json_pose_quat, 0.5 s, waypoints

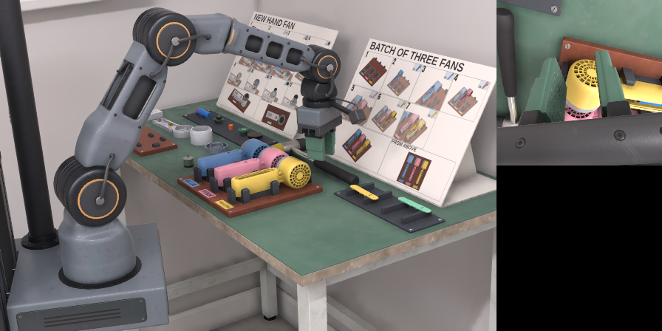R 535 147 104, 0 0 -100, -69 -72 0, 30. Base. Camera 157 -1458 688, 13 93 -35, 99 -16 -6
{"arm": {"position": [0.535, 0.147, 0.104], "rotation": [0.002, -0.928, 0.374, -0.001], "gripper": 0.030}, "base": [0.000, 0.000, 0.000]}

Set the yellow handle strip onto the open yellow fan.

{"arm": {"position": [0.598, 0.116, 0.083], "rotation": [0.002, -0.826, 0.564, -0.004]}}
